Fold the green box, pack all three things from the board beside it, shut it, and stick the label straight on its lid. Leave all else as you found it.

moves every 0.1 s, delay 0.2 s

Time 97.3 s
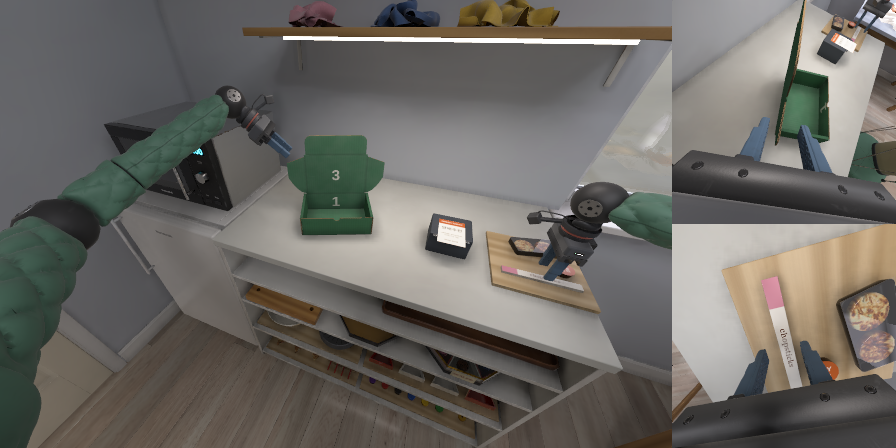C538 R640632358500600500538500592045e694556244 L462582448571571500499500400040e364576340 E500538

R499510499
R499505499
hold
hold
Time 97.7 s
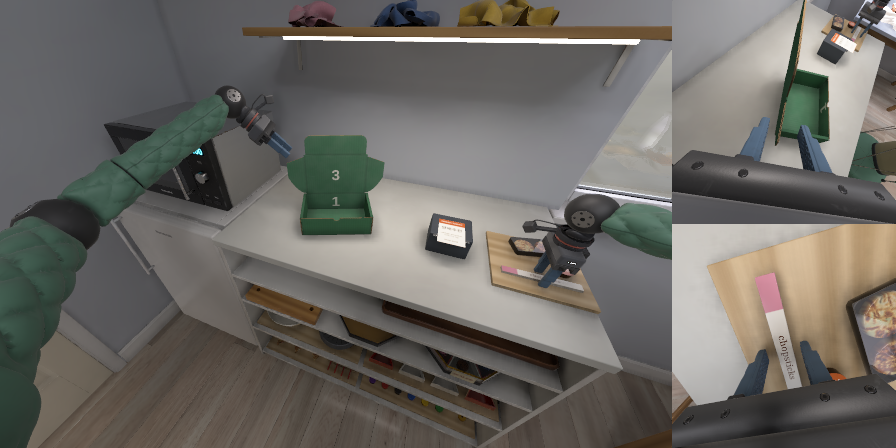C538 R640636357500600500538500592045e694557245 L462582447571571500499500400040e364576340 E500538

R499498499500500500497
hold
hold
R499498499500500499497
hold
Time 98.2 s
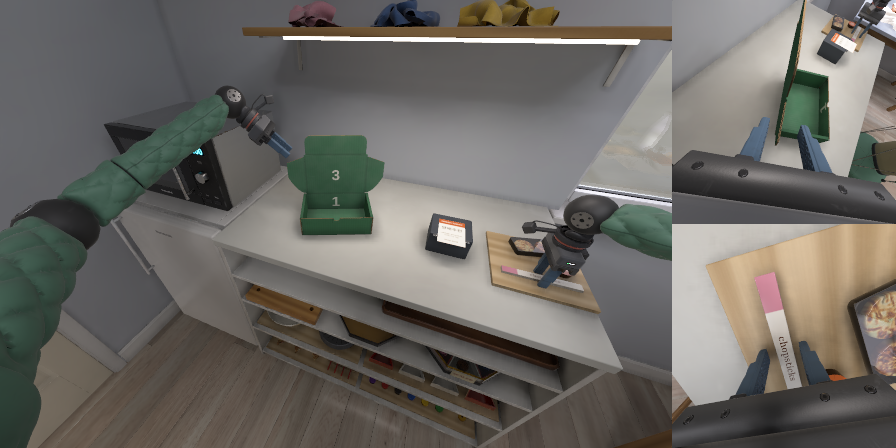C538 R640636357499600500538500592042e694557245 L462582448571571500499500400040e364576340 E500538

R499498499500500500497
hold
R499498499501500500497
hold
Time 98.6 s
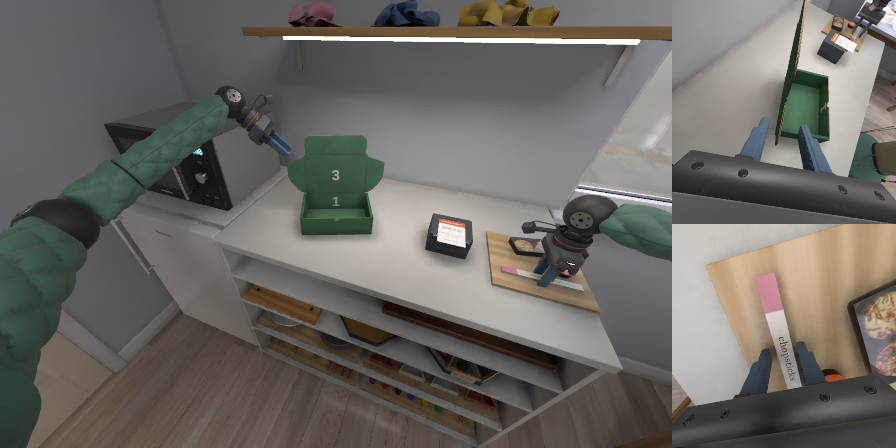C538 R640636357500600500538500592036e694557245 L462582448571571500499500400040e364576340 E500538

R499498499500500500497
hold
R499498499500500500497
hold
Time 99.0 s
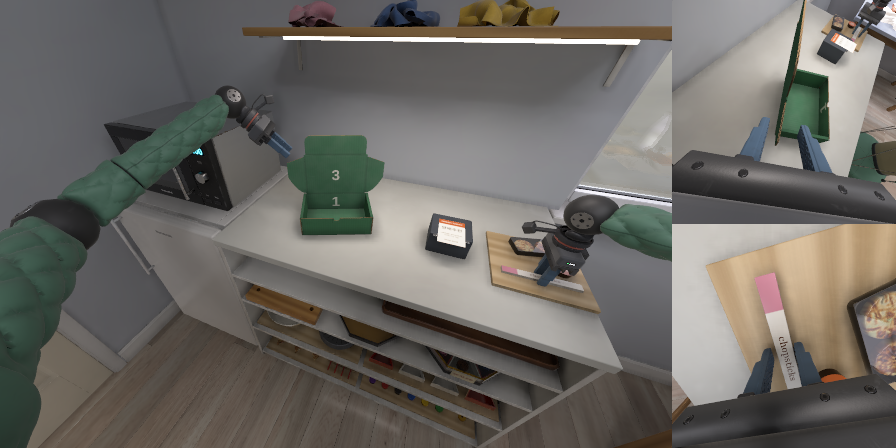C538 R640636357500600500538500592030e694557245 L462582448571571500499500400040e364576340 E500538

R499498499500500500497
hold
R499498499500500500497
hold
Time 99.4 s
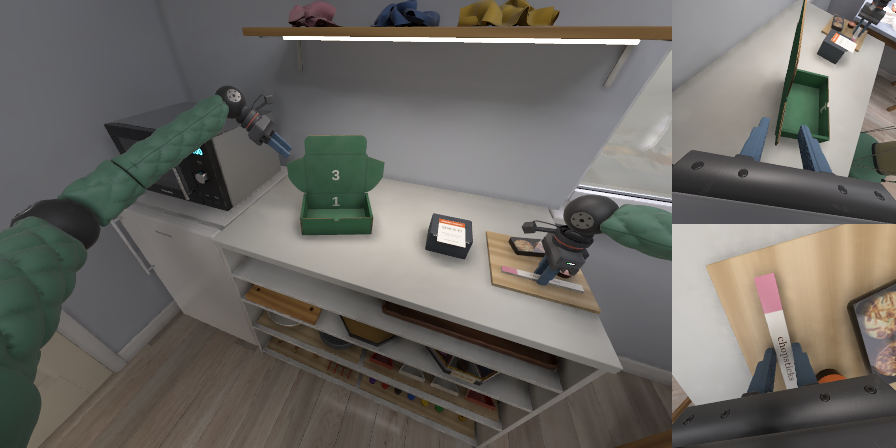C538 R640636357500600500538500592024e694557245 L462582447571571500499500400040e364576340 E500538

R499498499500500500497
hold
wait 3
R499482499
R496465499
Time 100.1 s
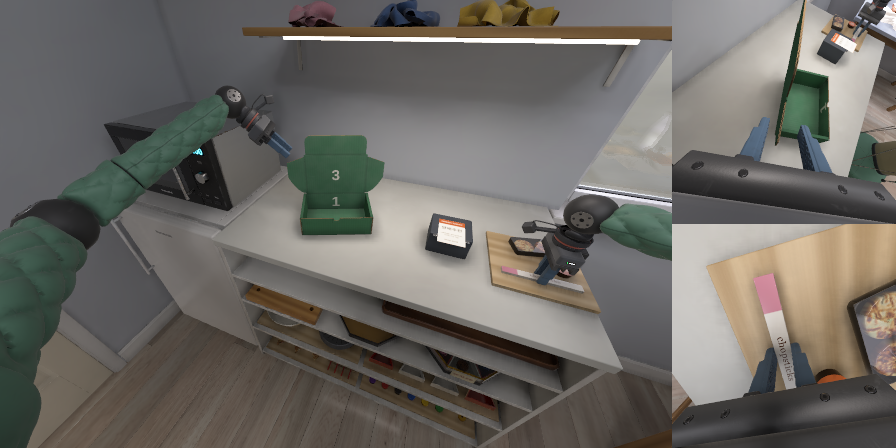C538 R640636357500600500538500592021e694557245 L462582448571571500499500400040e364576340 E500538

R488453499500498499500
R478452501500497499500
R468460510500496500500e495491531 Le507501504
R460473519500496500500e492489544
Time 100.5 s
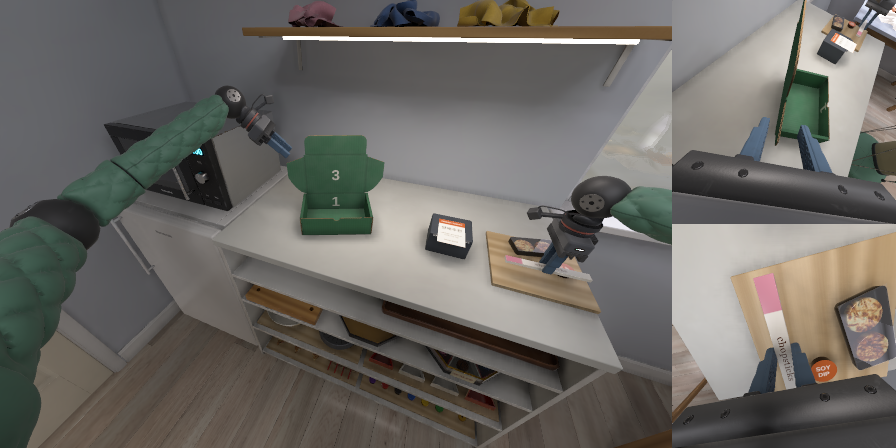C538 R636620358500600500536500593021e694555245 L462582448571571500499500400040e364576340 E500538

R455483526500496500500
R453491528500496500500
R451495526500496500500
R449497523500496500500
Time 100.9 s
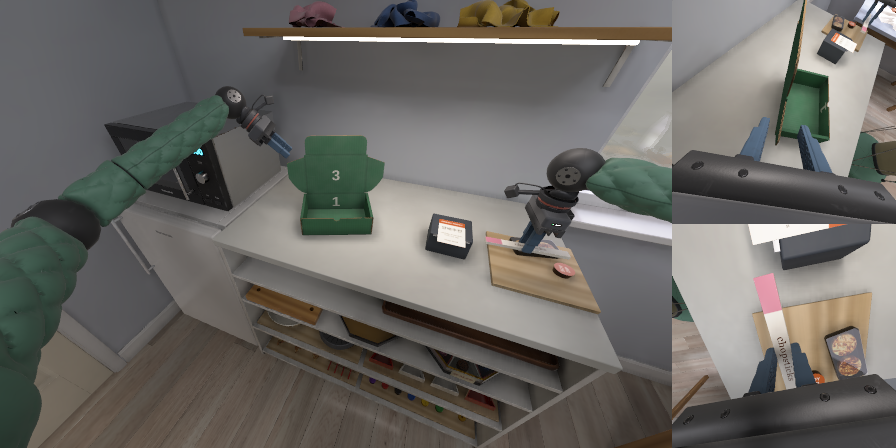C538 R619612368500600500531500595021e691552263 L462582448571571500499500400040e364576340 E500538

R448498521500496500500e478493557
R448499520501496500500e476494555
R448499520501496500500e474496554
R448501520500496501500e472497552
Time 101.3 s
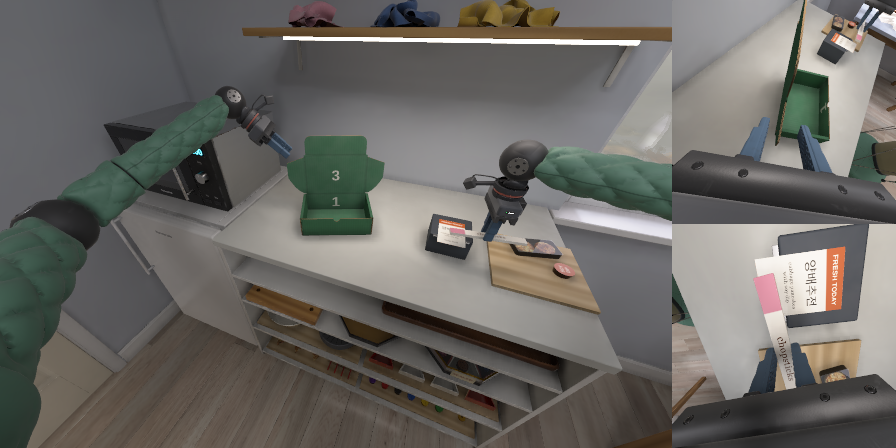C538 R598613377500600500525500597021e683550284 L462583447571571500500500400040e364576339 E500538

R449500520500496501500
R449500520500496500500
R448498520501496500500
R449500519501496500500e462499549
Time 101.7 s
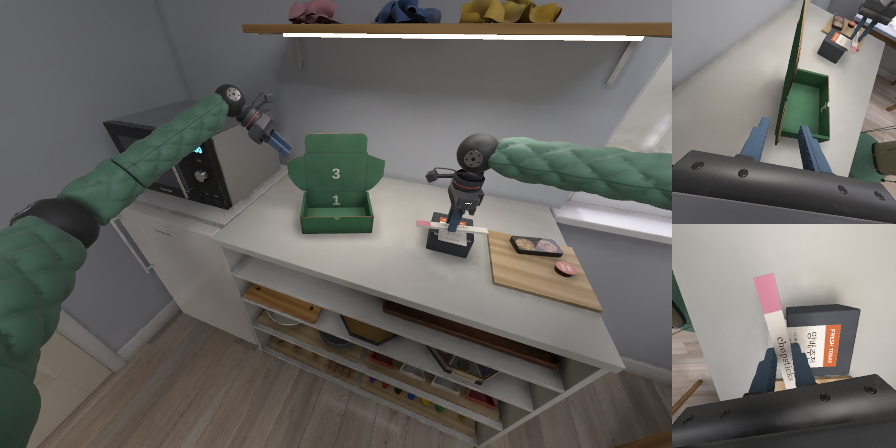C538 R576612386500600500519500598021e672546303 L462581447571571500500500400040e364575339 E500538

R448500519500496500500e460499548
R448499520500496500500e458499546
R448500520500496500500e458504543
R449499520501496501500e457504540
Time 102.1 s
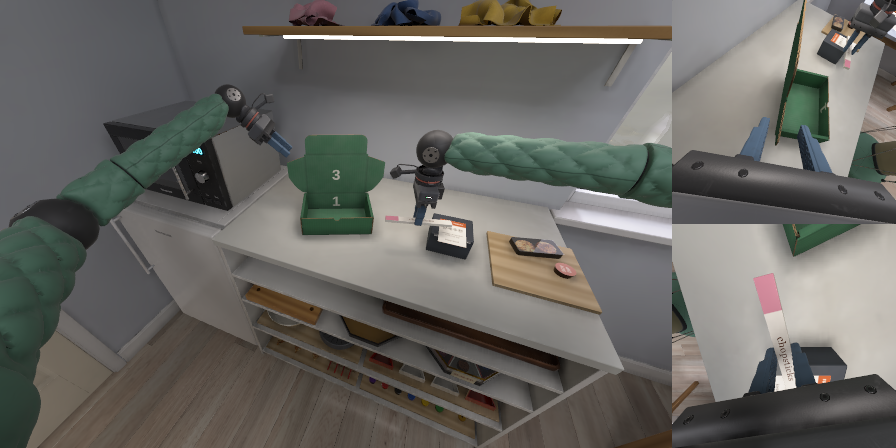C538 R555613395500600499514501599021e658546321 L462582447571571500500500400040e364576339 E500538

R449499520501496501500e454502539
R449501520501496500500e451503538
R449500520500496500500e450505536
R449500520500496500500e450505533
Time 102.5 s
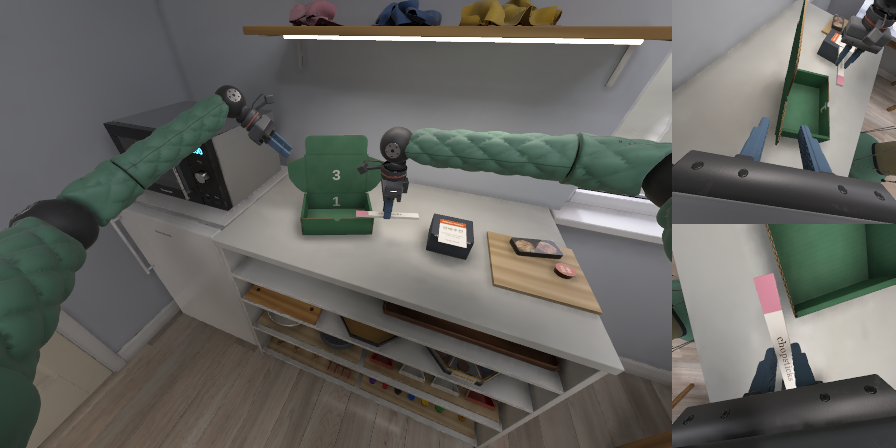C538 R534614404500600500508500600021e641545336 L463582447571571500500500400040e364576339 E500538

R449500520501496500500e448505531
R450500520501496500500e448506528
R453499519501496501500e448508526
R459499516500497501500e454508521
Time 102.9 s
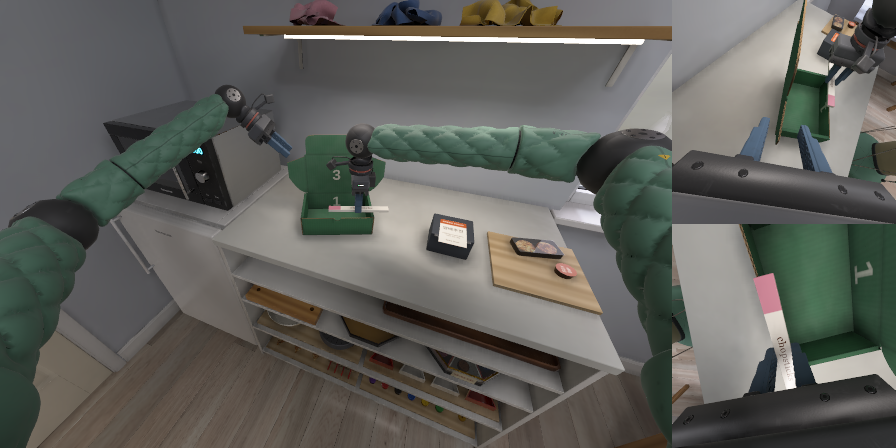C538 R513614413500600500502500600021e622545348 L463582447571571500499500400040e365576339 E500538

R475499509
R492499502501499500500
hold
hold
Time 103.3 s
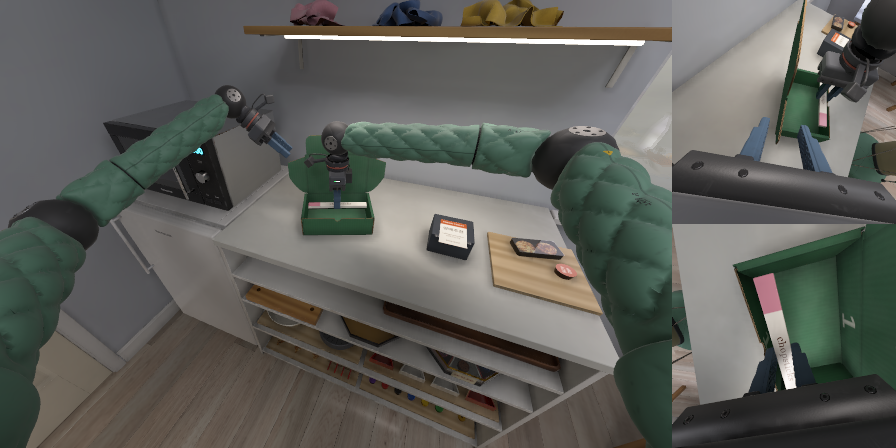C539 R502615417500600500499500600021e611547353 L463583446571571500500500400040e365576338 E500538

hold
hold
R501499499
R502499499
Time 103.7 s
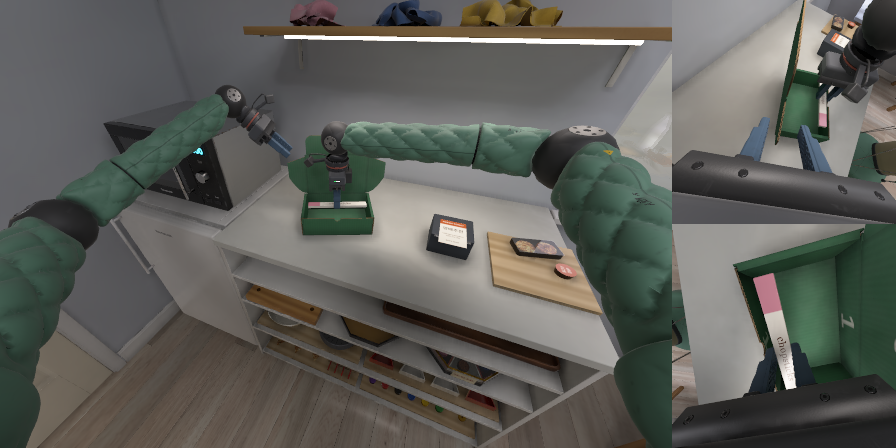C538 R502615417500600500499500600021e611547353 L463582446571571500499500400040e365576339 E500538

hold
hold
hold
hold
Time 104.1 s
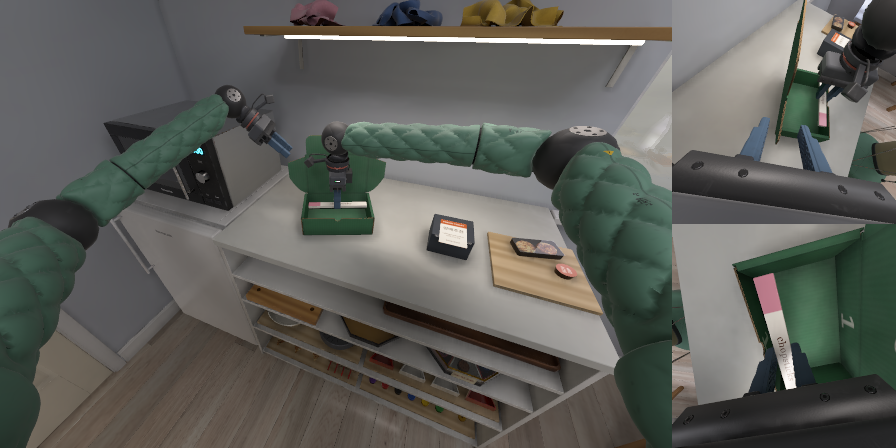C538 R502615417500600500499500600021e611547353 L463582446571571500500500400040e365576339 E500538

R501520499
R501541499
R502549499e491529505
R501539499
R501529498
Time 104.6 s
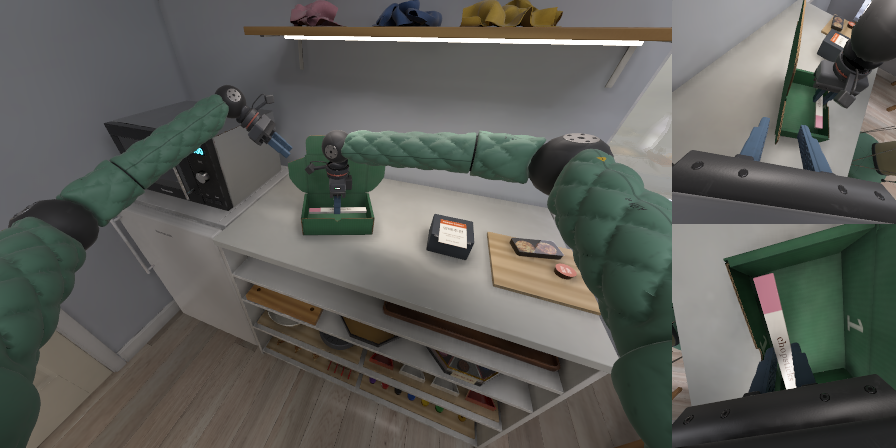C538 R502626417500600500499500600021e610554353 L463582447571571500500500400040e365576339 E500538

R501519498500500500509
R501510499
hold
hold
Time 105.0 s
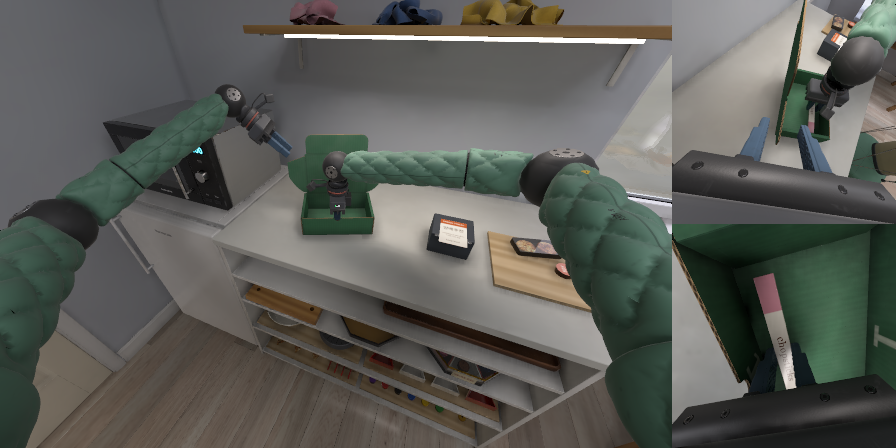C539 R502638417500600500499500600030e610558353 L463582446571571500500500400040e365576339 E500538

R501495499
R501476499
R502456499e499483501
R507446499e502477499
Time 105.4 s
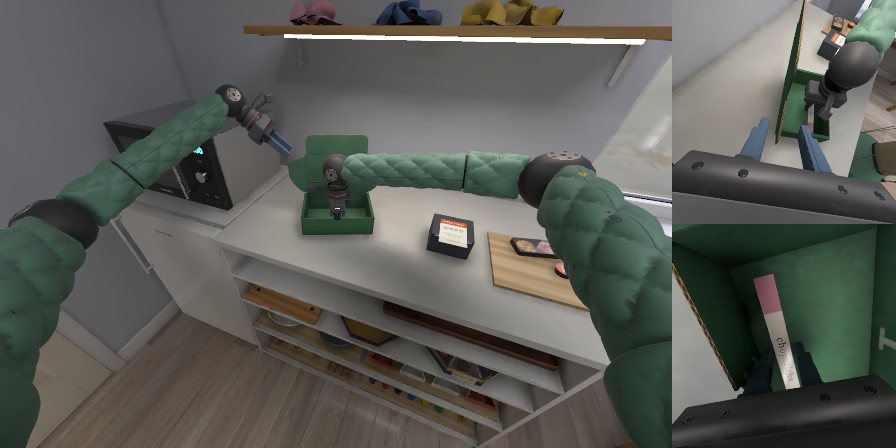C539 R502637417500600500499500600030e610557353 L463582446571571500499500400040e365576339 E500538

R514449498500501500506e508479496
R530461496e518487492
R543474495500502500510e530492486
R551488492e535499483
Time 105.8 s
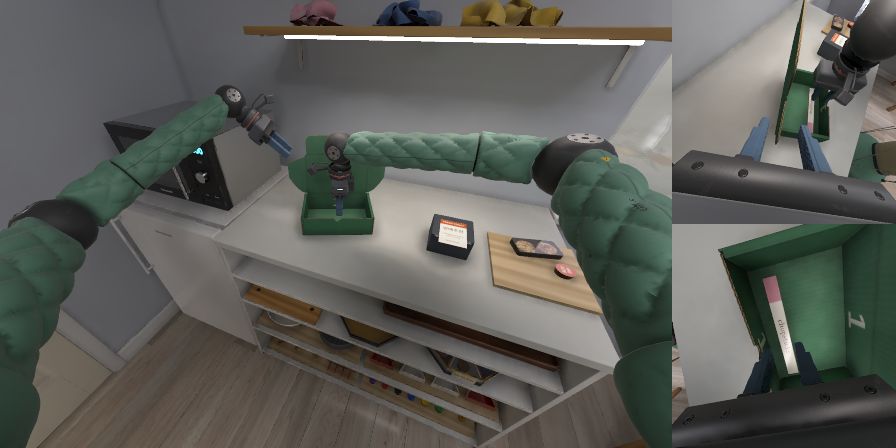C538 R506617417500600500500500600033e616547351 L463582446571571500500500400040e365576339 E500538

R554494490500501501503e538503480
R553498488500501500500e537506479
R553499487500502500504e535504478
R553498487
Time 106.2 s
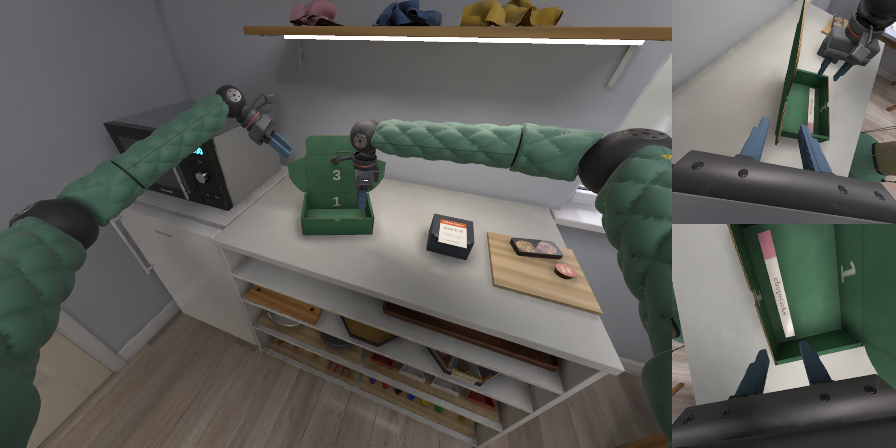C538 R526613414499600501501499600043e634546341 L463582446571571500499500400040e364576339 E500538

R553498488499501500504
R553498488499502500500
R553499488500502500504e529504475
R554499488e529502473
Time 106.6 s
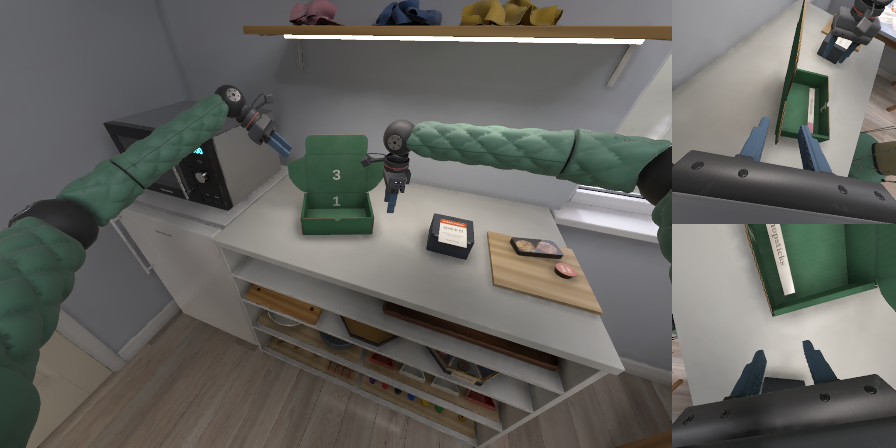C538 R548612409500600500503500600051e650546329 L463582447571571500500500400040e364576339 E500538

R553498488500501499504e527502473
R552497488e525504473
R553498488500502500504e524504472
R553498488
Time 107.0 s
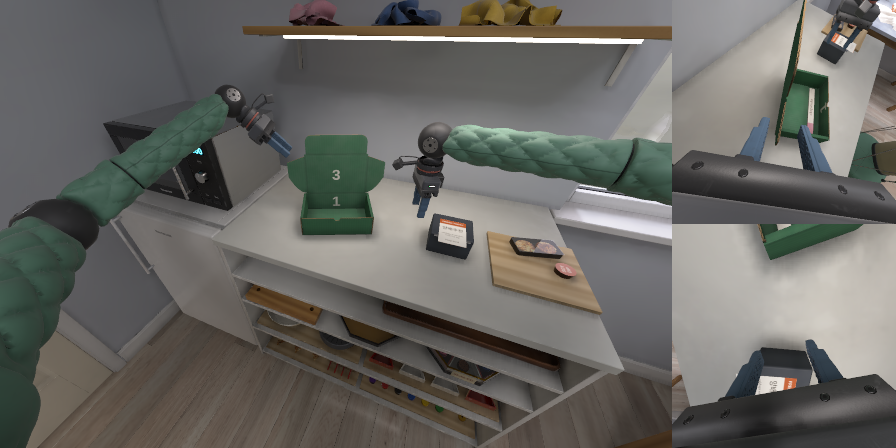C538 R570612405500600500506500600059e663546315 L462582447571571500499500400040e364576339 E500538

R552498488500502500504
R553498488
R552498488499501499504e518504473
R552498488499501499500e516501474
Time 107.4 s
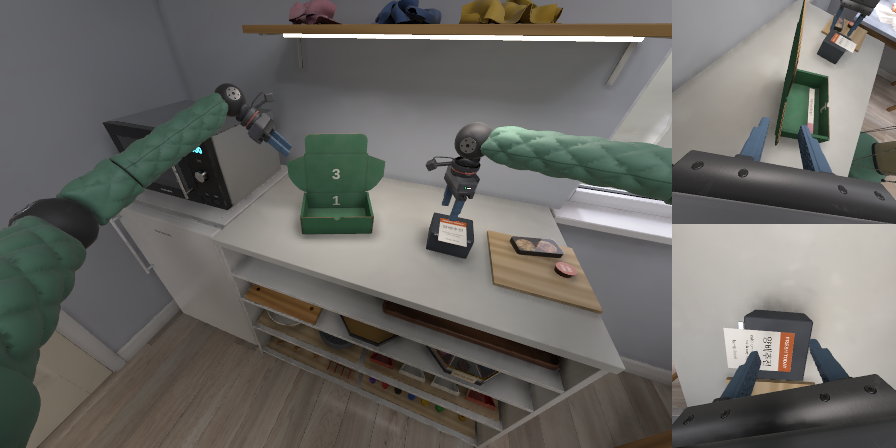C538 R592611400499600501508499600067e674547300 L462581447571571500499500400040e364576339 E500538

R552498488500502500504
R552498488
R551499488500502500504
R550503488
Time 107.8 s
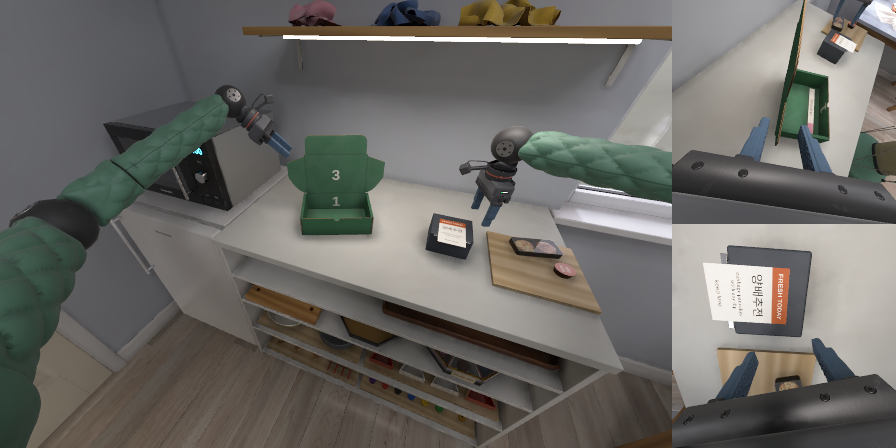C538 R617612395499600500510500599075e682549285 L462582447571571500499500400040e364576339 E500538

R550508487500501499504e509505479
R548513486500501499500e508505480
R547517486500502499504e507506481
R543519487e505506485
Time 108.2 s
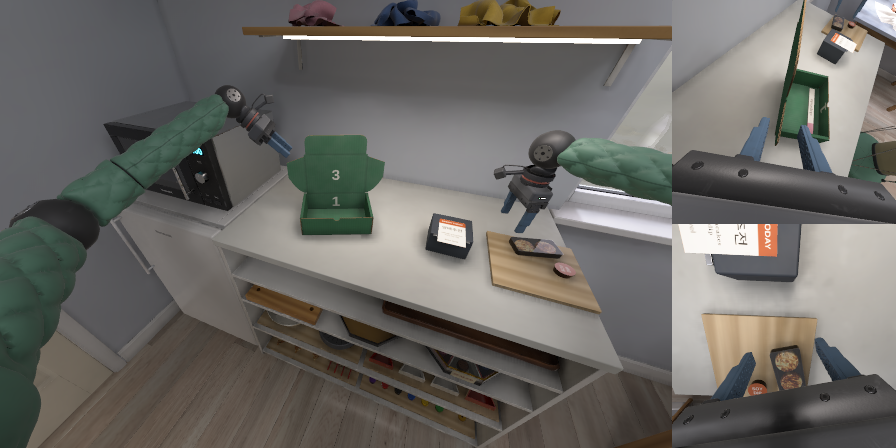C538 R635615390500600500512500599083e688552272 L462582447571571500499500400040e364576339 E500538

R539516488500501500500
R524509492500501500500
hold
hold
